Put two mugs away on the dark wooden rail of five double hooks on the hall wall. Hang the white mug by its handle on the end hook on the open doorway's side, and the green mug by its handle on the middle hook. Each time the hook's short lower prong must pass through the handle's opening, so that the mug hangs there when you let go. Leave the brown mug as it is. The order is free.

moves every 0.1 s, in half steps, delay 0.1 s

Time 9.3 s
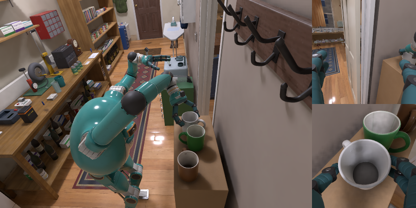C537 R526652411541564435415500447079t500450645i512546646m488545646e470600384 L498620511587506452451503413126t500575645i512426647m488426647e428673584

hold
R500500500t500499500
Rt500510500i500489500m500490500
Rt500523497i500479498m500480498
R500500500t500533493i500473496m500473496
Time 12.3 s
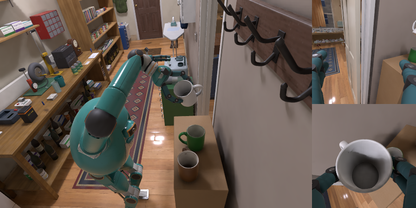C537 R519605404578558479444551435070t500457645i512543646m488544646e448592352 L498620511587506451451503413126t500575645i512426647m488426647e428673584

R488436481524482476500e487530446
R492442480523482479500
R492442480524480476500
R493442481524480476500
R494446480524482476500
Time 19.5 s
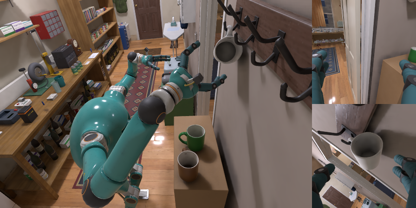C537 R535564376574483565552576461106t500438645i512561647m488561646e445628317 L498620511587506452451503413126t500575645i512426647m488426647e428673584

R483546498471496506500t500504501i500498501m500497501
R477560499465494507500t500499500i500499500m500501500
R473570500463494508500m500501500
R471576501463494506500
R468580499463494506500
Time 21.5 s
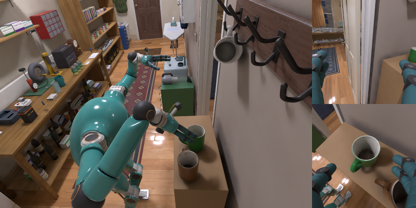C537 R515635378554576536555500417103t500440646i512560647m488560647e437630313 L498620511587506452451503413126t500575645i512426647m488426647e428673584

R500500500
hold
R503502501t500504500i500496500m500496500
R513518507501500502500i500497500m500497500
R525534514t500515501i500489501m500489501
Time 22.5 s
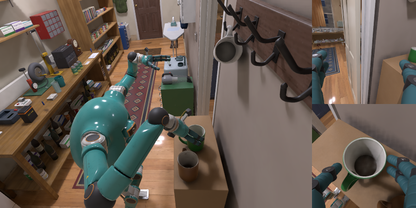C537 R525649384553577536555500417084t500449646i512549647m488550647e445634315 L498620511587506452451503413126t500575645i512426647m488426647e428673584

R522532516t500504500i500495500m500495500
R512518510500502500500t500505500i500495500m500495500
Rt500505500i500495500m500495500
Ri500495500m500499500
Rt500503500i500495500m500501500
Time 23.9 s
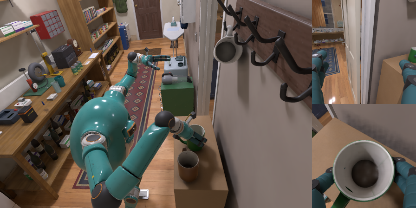C537 R529655387554577535555500416068t500457645i512541647m488544646e449636316 L498620511587506452451503413126t500575645i512426647m488426647e428673584

R498482501500528500500e506478511
R496490502500534500500
R496496502500538500500
R498498501500538500500
R498500501500536500500
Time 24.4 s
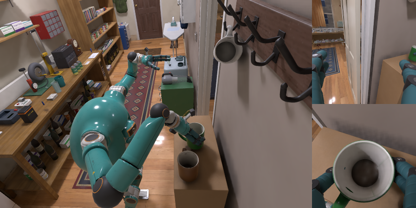C537 R529651387561576520531500405068t500457645i512541646m488544646e451632319 L498619511587506452451503413126t500575645i512426647m488426647e428673584

R498498501500536500500
R497498504499538503500
R499502503499536503500
R499510503500528500500
R498516501499520498500
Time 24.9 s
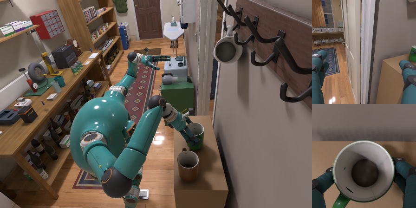C537 R528652387564577498497500400068t500457645i512541646m488544646e458629325 L498620511587506452451503413126t500575645i512426647m488426647e428673584

R500512500500510500500
hold
hold
hold
R497500499t500517498i500485499m500486499
Rt500501500i500499500m500500501
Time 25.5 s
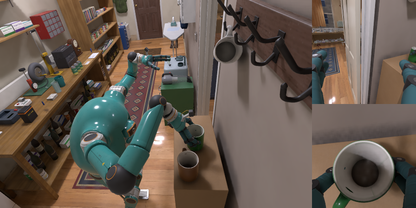C537 R528654387564577493488500401068t500457645i512541646m488544646e460629326 L498620511587506452451503413126t500575645i512426647m488426647e428673584

Rt500499500i500501500m500501500
Rt500497500i500502500m500502500
Rt500497500i500503500m500503500
Rt500493500i500509500m500508500
Rt500491500i500510500
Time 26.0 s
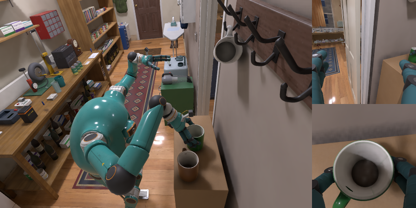C537 R528654387564577493488501401075t500453645i512544647m488547647e460629326 L498620511587506452451503413126t500575645i512426647m488426647e428673584

Rt500494500m500505500
hold
hold
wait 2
R494492501t500493500i500507500m500506500
R482478500
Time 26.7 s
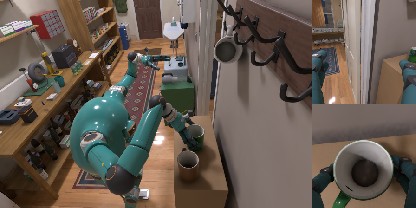C537 R528654387564577493488501401090t500446645i512553647m488553647e460629326 L498620511587506452451503413126t500575645i512426647m488426647e428673584

R472462499500496500500
R468456494502488499500
R472458490501478497500
R479464486503468496500
R485472483503464496500
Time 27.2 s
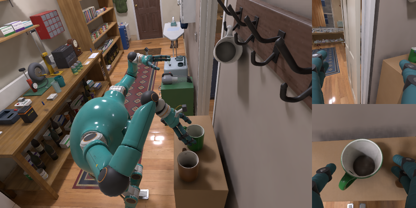C537 R522645386565576499497501400103t500439646i512560647m488559647e454627323 L498620511587506452451503413126t500575645i512426647m488426647e428673584

R490476480503462496500e447508467
R494480480504460495500e449510470
R499482480504462495500e458512477
R502486478503462496500e468512483
R506488477503462496500e469510484
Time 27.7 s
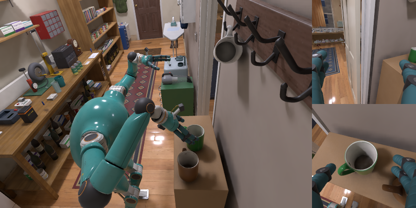C537 R519639381564573524532503405103t500439646i512560647m488559647e441629315 L498620511587506451451503413126t500575645i512426647m488426647e428673584

R508492476504462495500e476510488
R508494476504462495500e486512491
R510496477502460495500
R513498477502460495500
R513500477503462496500
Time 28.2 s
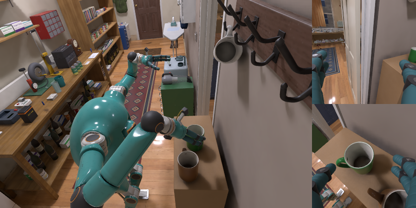C537 R521636375553571547563504423103t500439646i512560647m488559647e437633312 L498619511587506452451503413126t500575645i512426647m488426647e428673584

R512500480503462496500
R513502482504462495500
R515504481503462494500
R514504484502460495500
R511504487503460496500
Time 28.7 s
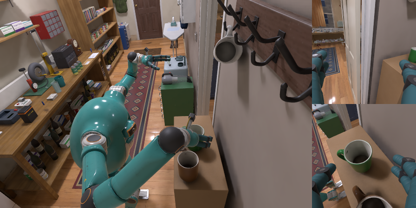C537 R524637370535567565587503450103t500439646i512560647m488559647e443637313 L498620511587506452451503413126t500575645i512426647m488426647e428673584

R511504490503462496500
R510504493502464495500
R507502496503468496500
R504502500501474497500
R503502501501484497500
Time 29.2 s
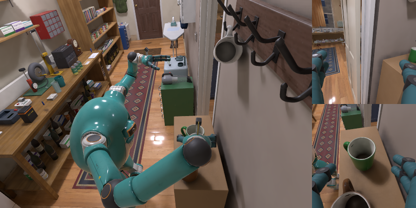C537 R526638368513565575598501483103t500439646i512560647m488559647e456640320 L498620511587506452451503413126t500575645i512426647m488426647e428673584

R500502500500494500500
hold
R500500500500500500500
hold
hold
R501514515t500505500i500496500m500496500
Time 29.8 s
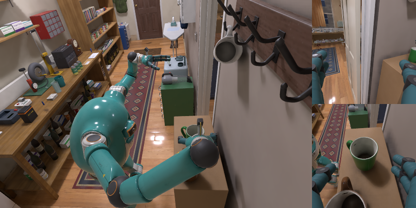C537 R527638368507564576600500490103t500439646i512560647m488559647e459640322 L498620511587506452451503413126t500575645i512426647m488426647e428673584

R501532533
R503544544500502500500t500504500i500496500
R504546547t500506501i500496501m500497501e490516489
R505548549t500501500i500498500m500498500
R504544547t500502500i500496500m500497500
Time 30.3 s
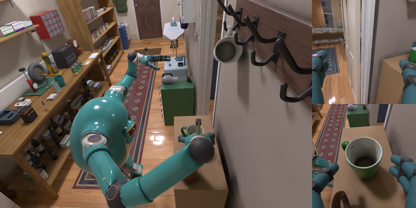C537 R527648378508564576599500490092t500445646i512555647m488555647e458644320 L498620511587506452451503413126t500575645i512426647m488426647e428673584

R505536540t500501499m500498499
R505526531t500503499i500496499m500497499
R502514517t500503500i500496500m500496500
Rt500503500i500496500m500495500
Rt500503500i500495500m500495500
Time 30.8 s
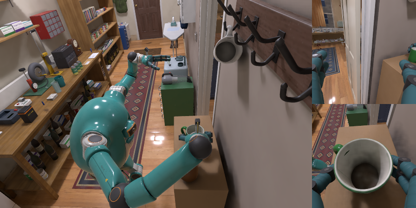C537 R528655386508564576599500490084t500448645i512550647m488550647e459647320 L498620511587506452451503413126t500575645i512426647m488426647e428673584

Rt500503500i500495500m500495500
Rt500503500i500495500m500495500
Rt500503500i500495500m500495500
Rt500503500i500495500m500495500
R498500501t500503500i500501500m500501500
